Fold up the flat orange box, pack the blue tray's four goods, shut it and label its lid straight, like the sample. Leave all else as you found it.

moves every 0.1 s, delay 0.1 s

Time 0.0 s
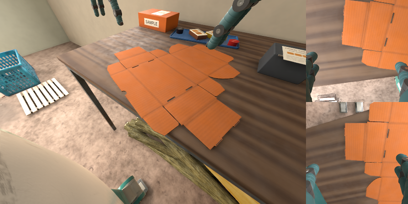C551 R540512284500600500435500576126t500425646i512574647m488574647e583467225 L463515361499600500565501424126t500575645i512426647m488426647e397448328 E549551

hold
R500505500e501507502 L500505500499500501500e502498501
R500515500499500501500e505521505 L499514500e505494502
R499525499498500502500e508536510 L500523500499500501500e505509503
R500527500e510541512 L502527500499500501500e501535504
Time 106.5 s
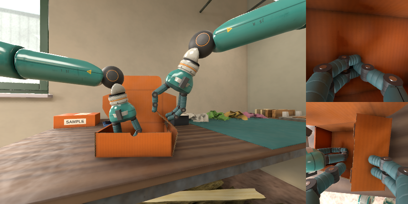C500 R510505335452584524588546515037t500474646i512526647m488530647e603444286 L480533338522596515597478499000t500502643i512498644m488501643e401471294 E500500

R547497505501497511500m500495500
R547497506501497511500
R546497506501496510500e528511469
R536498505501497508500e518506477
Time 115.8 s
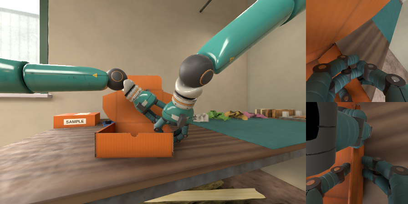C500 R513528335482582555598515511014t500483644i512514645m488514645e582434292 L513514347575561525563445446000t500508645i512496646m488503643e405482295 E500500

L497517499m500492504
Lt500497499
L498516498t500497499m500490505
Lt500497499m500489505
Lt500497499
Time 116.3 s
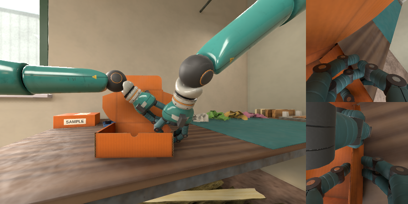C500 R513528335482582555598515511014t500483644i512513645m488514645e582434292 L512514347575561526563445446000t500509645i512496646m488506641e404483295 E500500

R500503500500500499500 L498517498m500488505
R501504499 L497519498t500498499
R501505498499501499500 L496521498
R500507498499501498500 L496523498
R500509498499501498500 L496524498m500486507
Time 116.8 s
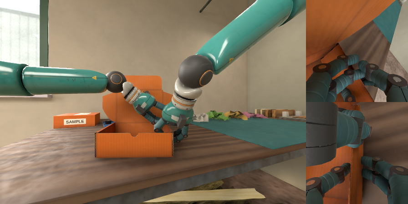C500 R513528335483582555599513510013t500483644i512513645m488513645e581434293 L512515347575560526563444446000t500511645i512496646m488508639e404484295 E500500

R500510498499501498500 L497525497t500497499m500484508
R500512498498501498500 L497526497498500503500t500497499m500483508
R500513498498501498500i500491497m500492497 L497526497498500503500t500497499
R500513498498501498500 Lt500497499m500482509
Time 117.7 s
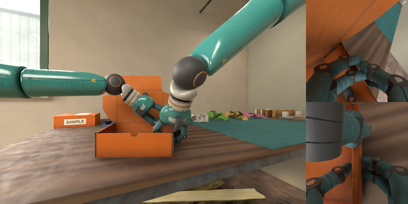C500 R513529336489581557599509507011t500485642i512513644m488513644e578435294 L511516348576560526563444446000t500512645i512499644m488512635e404485294 E500500

R501510498t500517493i500487495m500487496
R500509498
Lt500498500
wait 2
R501509498498499501500t500513495i500489497m500490497
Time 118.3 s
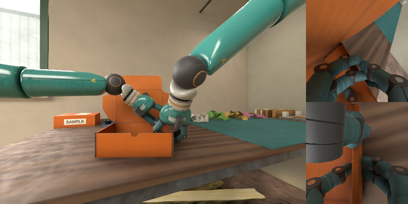C500 R513529336489582557599509507010t500486643i512513644m488513644e578434294 L511516348576560527563444447000t500513645i512499644m488512635e404485294 E500500

Rt500510497i500492498m500492498
R501510498498499501500t500508497i500493498m500494498
R500511498t500507498i500495499m500495499
R500512498t500506498m500496499
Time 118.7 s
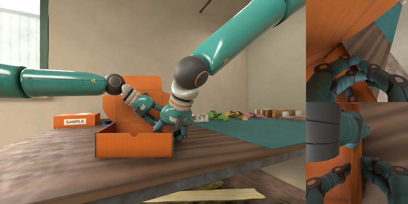C500 R513529336487581557599510508011t500485643i512512645m488513645e579435294 L511516348576560527563444447000t500513645i512499644m488512635e404485294 E500500

Ri500496499
Rt500505499m500497499
Ri500496499
hold
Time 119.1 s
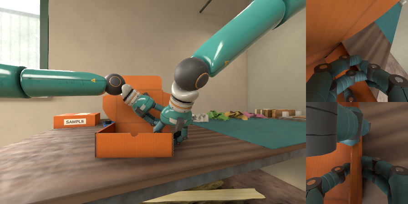C500 R513530335487582556599510508012t500484644i512513645m488514645e579435294 L511516348576560527563444447000t500513645i512499644m488512635e404485294 E500500

R500507500i500497499 Li500496502
R500507500t500507498i500495499m500495499
R500508500499500499500t500514494i500489496m500490497 L499526496m500480510
R500509500499501498500t500518491i500486494m500487495 L499528496
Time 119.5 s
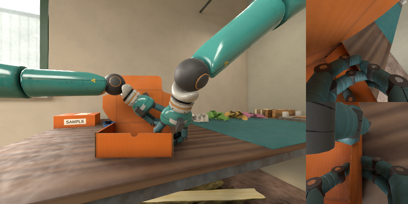C500 R513530335487582556599510508012t500484644i512513645m488513645e579436294 L511516348576560527563444447000t500513645i512499644m488512635e404485294 E500500

R500510500498502497500m500487495 L500529496
R499511499498502497500t500517493i500485495m500486495 L501530495t500497500m500479511
R499511499498501497500i500486495 L501531495
R499512499498501498500t500516493 L501531495t500497500
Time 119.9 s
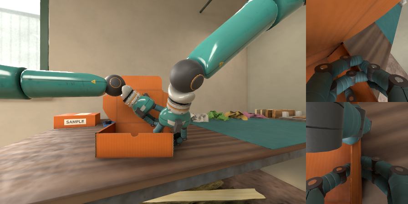C500 R514531335492582557600506505007t500488642i512512644m488512644e576436295 L511517348576559527563444446000t500513645i512501643m488513633e404485294 E500500

hold
hold
R500514499498501498500
R500516499498502497500e487503504
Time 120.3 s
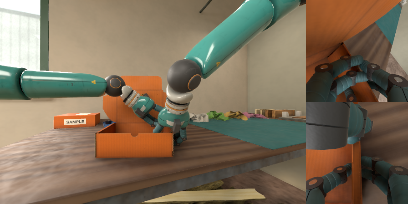C500 R514531336495582557600504504007t500488642i512512644m488512644e574435296 L511517349576559527563444447000t500513646i512502642m488513632e404486294 E500500

R500517499498502497500e488506505 Lm500478512
R500518499497501498500e491508505
Lt500497500
hold
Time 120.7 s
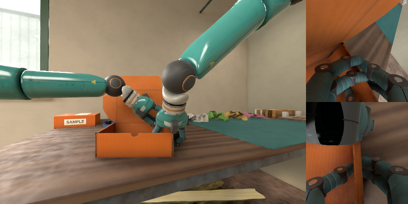C500 R513531336499582558600500501006t500489642i512512644m488512644e570435296 L511517349576559527563444447000t500513646i512502642m488513632e404485295 E500500

hold
R501518499t500512495i500487496m500488496
Rt500511496i500488496m500489496
Rt500510497i500489497m500490497
R501519499t500509497i500490497
hold
Rt500509497m500491498
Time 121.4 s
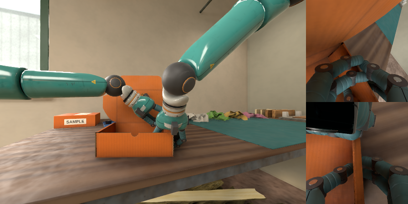C500 R514532335499582557600500501007t500489642i512512645m488512644e570435296 L511517349576559527563444447000t500513646i512502642m488513632e404485294 E500500

hold
Ri500491497
Rt500511495i500489496m500489497
R499513500t500514494i500486495m500487496
Rt500515493m500487495
hold
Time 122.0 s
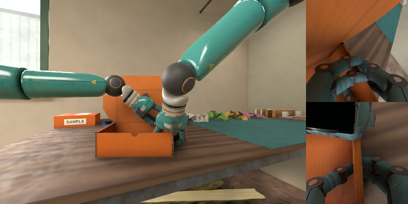C500 R513532335499582557600500501006t500489642i512512645m488512644e570435296 L511517349576559527563444447000t500513646i512502642m488513632e404485295 E500500

hold
R499512500 Lt500497500
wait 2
R499509500498499501500 L501525494
R500507500498499502500 L501520494
R500504500498498502500 L501515495
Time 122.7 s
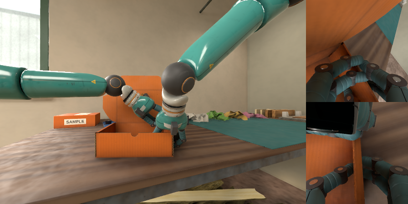C500 R513532335499582557600500501006t500489642i512512645m488512644e570435296 L511517348576560527563444447000t500512647i512502642m488513632e404485294 E500500

R500502500498498502500 L501511495m500480511
R500501500499498503500 L501507495
R500501500 L501505496
L501505497
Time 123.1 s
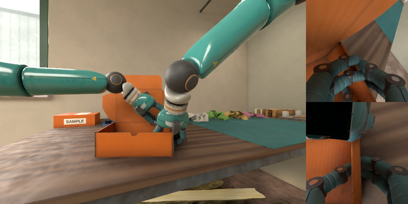C500 R514532335496583556600503504006t500488643i512512645m488512644e573435295 L512516347575561526564444447000t500510646i512498645m488508634e404484294 E500500

R499501500
Rt500510495i500491496m500491497
Rt500511495i500490496m500490497
L500507498
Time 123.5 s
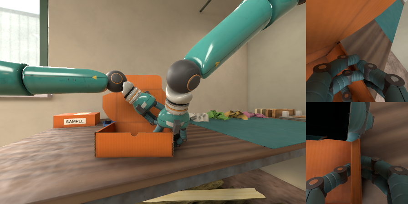C500 R513532335495583556600504504007t500488643i512512645m488512645e573435295 L512515347574562525564445447000t500509646i512496645m488507635e404483295 E500500

R500501500t500514493i500488495m500488495 L499511498
R500502500t500516492i500486494m500486494 L498516499
R500503500t500514493i500488495m500488495 L498521499
R500503500500501499500t500510495i500491497m500491497 L498524498e500506499
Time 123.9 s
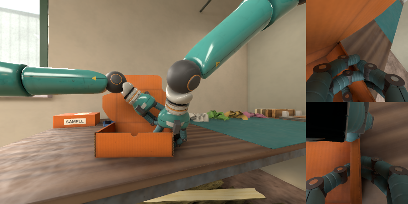C500 R514532335495583556600504504006t500488643i512512645m488512645e573435295 L512516347575561526564445446000t500509646i512497645m488508634e404484294 E500500

R499505500500502497500t500512494i500489496m500490496 L499527497
R499507500499502497500t500515493i500488495m500488495 L499529497
R499508500499502497500t500515493i500487495m500487495 L499531496
R499510500499502496500t500515492i500485494m500486494 L500531496
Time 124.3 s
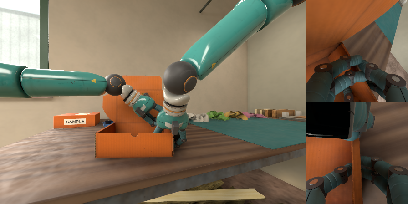C500 R514532335499583556600501502005t500489642i512511645m488512645e571435296 L512517348576560527563444446000t500511646i512501643m488511632e404484294 E500500

hold
Rt500514493m500486495
L500530495
hold
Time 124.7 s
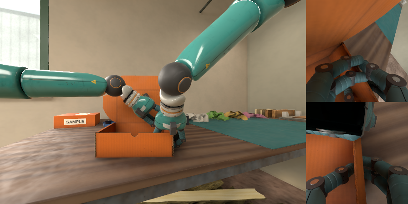C500 R514533335503582557600497500003t500491642i512511645m488511644e568435297 L511517349576559527563444446000t500512647i512502642m488513631e404485295 E500500

Rt500513494i500486495m500487496
R499511500498501499500t500511495i500488495m500489496
R499513500498502497500t500509496i500489496m500490497
R499514500499503496500
R499515500498503497500t500508497i500490497m500491498
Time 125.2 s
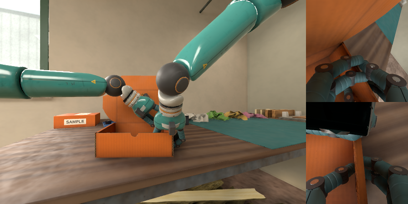C500 R513533336506582557600495498003t500491642i512511645m488511644e566435297 L511517349576559527563444447000t500512647i512502642m488513631e404485295 E500500

R499515500498501498500t500507497
Ri500490497m500491498
Rt500506498i500490497
Rm500492498 Lt500498500
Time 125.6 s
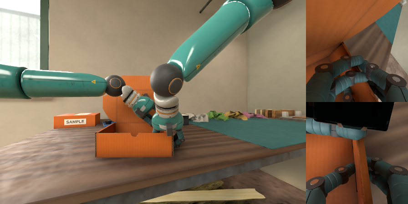C500 R513533336510581557599491496003t500491641i512512645m488512644e563436297 L511517349576559527563444447000t500512647i512502642m488513631e404485295 E500500

R500515500
L500531496
L500532496
L499531497
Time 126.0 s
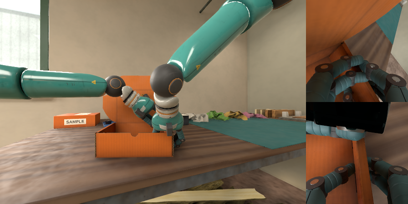C500 R513533336510581557599491496004t500490642i512512645m488511643e563436297 L511518349576560527563444447000t500512647i512502642m488513631e404485295 E500500

L499532497t500488495i500499501m500485511
Lt500479489i500504498m500491509
Lt500475486i500507497m500494508
Li500506497m500494509
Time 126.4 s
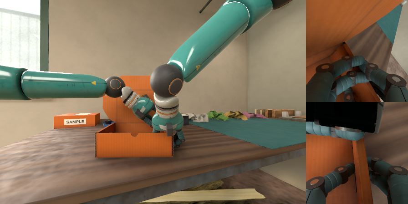C500 R513533336510581557599491496004t500490642i512512645m488511643e563436298 L511518349576559527563444446000t500511646i512504641m488514630e404485295 E500500

Lt500475487
Ri500491497 L500529496m500494510
R500512500497499504500 L500523495t500474486m500494509
R501509500497497506500e512503500 L500515495
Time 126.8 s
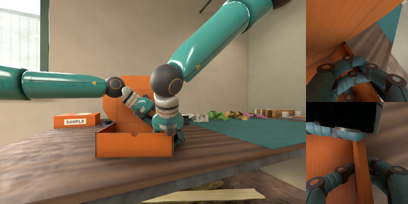C500 R514533336510582557600491496004t500490642i512512645m488511643e563436297 L511518349576560526563443446000t500511646i512505641m488516631e404486295 E500500

R501507501498496507500e515501499 L501508495m500495508
R501504501499496507500 L500502496t500475486m500495507
R501503501499497506500 L500496496t500475486m500497506
R500501502499497504500 L499492496m500498505
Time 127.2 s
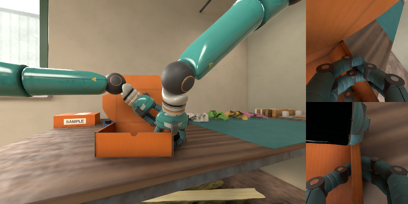C500 R514532335499583556600500502005t500489643i512511645m488511644e570435296 L511517347574562525564444447000t500507645i512504642m488513635e404484294 E500500

R500500502 L494488497m500499504
Rt500510496 L490487497m500499503
R500499501t500506498i500496499m500496500 L484487496t500480488
L479487495i500507497m500498503
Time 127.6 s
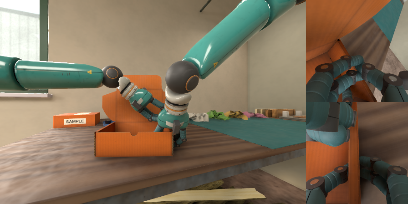C500 R514532335496583555600502504005t500488644i512510645m488510644e573435295 L508511345574562525564445447000t500505645i512502642m488512636e401481293 E500500

R500499500t500507497i500495499 L478491494498498501500t500492494i500496501m500487507
Rm500494499 L480494492497496501500t500514500i500482504m500472510
L473493488494492502500t500528501i500467504m500458510
L464490483492489503500t500534502i500470504m500451510
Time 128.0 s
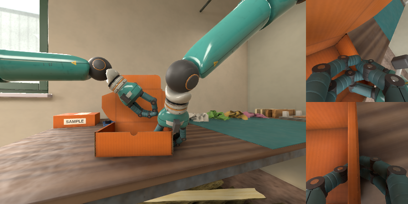C500 R514532335496583555600503504005t500488644i512510646m488510645e573434295 L499507342572564526567444452000t500508644i512493644m488509636e394477289 E500500

Rt500509497i500494498m500494498 L458487480491488504500i500476501
Rt500511496i500493498m500492497 L458487480491489504500i500486500e473475473
Rt500512494i500492497m500491496 L457488480492490503500t500504499m500494500
Rt500508496i500495498m500494497 L456490480493492503500
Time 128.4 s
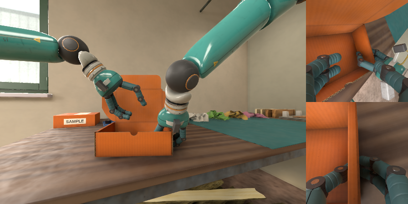C500 R514532335496583555600503504005t500488645i512510646m488510646e573434295 L480501334564571530577443472058t500539646i512464647m488463646e382468278 E500500

Rm500494498 L456491481496495504500
Rt500509496i500494498m500494498 L456493481498498504500
Ri500495498 L456494481498499504500
L456494481498499504500
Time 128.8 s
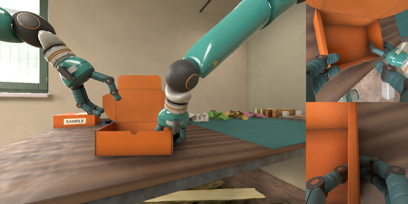C500 R514531335496583555600503504005t500488644i512510646m488510645e573434295 L461497325558576531582446480060t500540645i512462647m488462646e371460262 E500500

L456493481499499504500
L455493480499499504500
L456494481498499504500
L458494482498499504500
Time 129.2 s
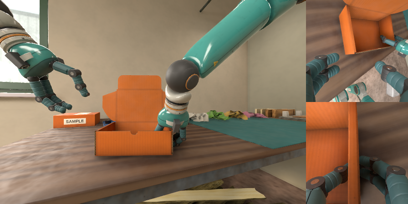C500 R514532335496583555600503504005t500488644i512510646m488510645e573434295 L441494316553579531585450482060t500540645i512462647m488462646e365450242 E500500

L468496487
L479498492499499502500
L490499496
hold
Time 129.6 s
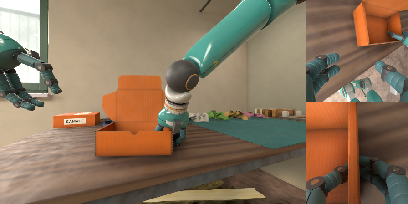C500 R514532335496583555600503504005t500488644i512510646m488510645e573434295 L429492311550581530587453485060t500540645i512462647m488462646e366443228 E500500

hold
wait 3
R500500499 L500500501
hold
hold
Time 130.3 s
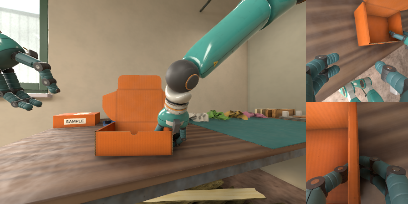C500 R514532335496583555600503504005t500488644i512510646m488510645e573434295 L429492311549582530587453485060t500540645i512462647m488462646e366442227 E500500

hold
B501500503
B505498511
B510496523
B515494536
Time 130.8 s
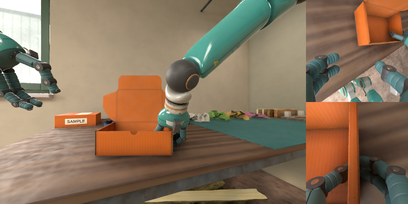C500 R514531335496583555600502504005t500488644i512510646m488510645e573434295 L429492311549581530587453485060t500540645i512462647m488462646e366442228 E500500

B519492547
B523491557
L500500500 B527490565
B529490571
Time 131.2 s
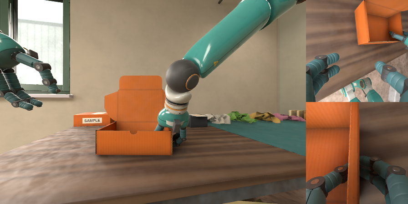C500 R514531335496583555600503504005t500488644i512511646m488510645e573434295 L429492311549582530587453485060t500540645i512462647m488462646e366442228 E500500

Ri500496499m500493497 B531489575
B532489576
B532489576
B530489574
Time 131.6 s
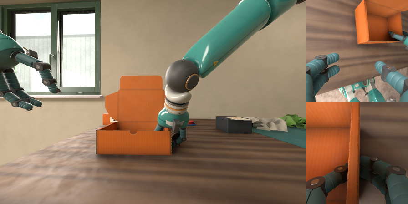C500 R514532335496583555600502504005t500488644i512511647m488510645e571434299 L429492311550581530587453485060t500540645i512462647m488462646e366442225 E500500

B529490570
B526491563
B522492554
B518493545
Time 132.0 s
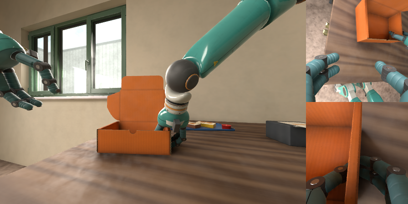C500 R514532335496583555600502503005t500488644i512511647m488509645e573434295 L429492311549582530587453485060t500540645i512462647m488462646e365442227 E500500

B514494534
B509496522
B504498509
hold
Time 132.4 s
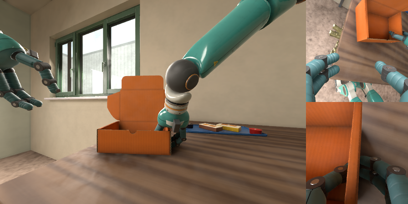C500 R514532335496583555600502503005t500488644i512511647m488509645e573434295 L429492311549582530587453485060t500540645i512462647m488462646e365442227 E500500

hold
hold
hold
R504500500500497500500
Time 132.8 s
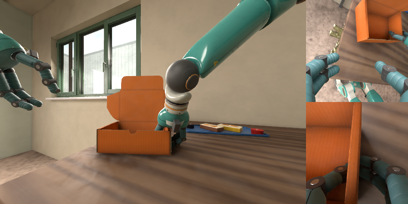C500 R514532335496583555600503504005t500488644i512511647m488509645e573434295 L429492311549582530587453485060t500540645i512462647m488462646e366442227 E500500

R509500500500495500500
R511501500500494500500
R510501500500494500500t500507497i500496499m500495498
R506500500t500502499i500499499m500498499
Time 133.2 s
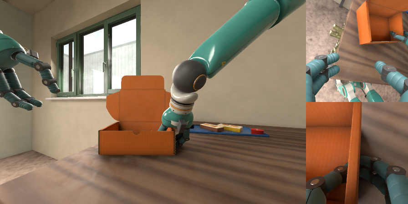C500 R517532335493583555600503510005t500488644i512511647m488509645e577434294 L429492311549582530587453485060t500540645i512462647m488462646e366442227 E500500

R502500500t500499500i500501500m500501500
R500500500t500498500i500502500m500502500
Rt500497500i500504500m500503500
Rt500496500i500505500m500504500
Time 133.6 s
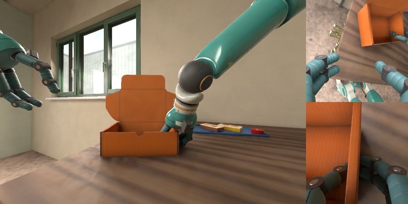C500 R518532335491583555599502512008t500486645i512512647m488511645e579435293 L429492311549582530587453485060t500540645i512462647m488462646e366442227 E500500

Rt500492500i500509500m500509501
Rt500494500m500509501
Rm500508501
Rm500506501
